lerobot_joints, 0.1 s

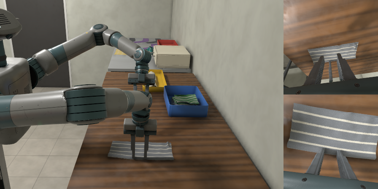R joints 107 21 -115 97 -74 66 -21, 614 -60 20, 0 8 -100, 100 -2 0, 38. L joints 118 43 -119 99 134 -56 -52, 614 147 140, -1 -53 -85, 100 -2 0, 40. Torso joints 568. Base. Camera 613 -1010 676, 0 93 -37, 100 1 2
{"right_j1.pos": 106.7, "right_j2.pos": 21.5, "right_j3.pos": -115.1, "right_j4.pos": 96.5, "right_j5.pos": -74.1, "right_j6.pos": 65.8, "right_j7.pos": -20.6, "right_grip.pos": 30, "left_j1.pos": 117.7, "left_j2.pos": 43.3, "left_j3.pos": -119.4, "left_j4.pos": 99.4, "left_j5.pos": 133.8, "left_j6.pos": -55.7, "left_j7.pos": -52.3, "left_grip.pos": 31, "t1.pos": 567.9, "forward.pos": 0.0, "left.pos": 0.0, "turn_left.pos": 0.0}

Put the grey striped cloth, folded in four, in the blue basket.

{"right_j1.pos": 106.4, "right_j2.pos": 21.4, "right_j3.pos": -115.3, "right_j4.pos": 96.6, "right_j5.pos": -74.4, "right_j6.pos": 65.5, "right_j7.pos": -20.4, "right_grip.pos": 30, "left_j1.pos": 117.7, "left_j2.pos": 43.3, "left_j3.pos": -119.4, "left_j4.pos": 99.4, "left_j5.pos": 133.8, "left_j6.pos": -55.7, "left_j7.pos": -52.3, "left_grip.pos": 31, "t1.pos": 567.9, "forward.pos": 0.0, "left.pos": 0.0, "turn_left.pos": 0.0}
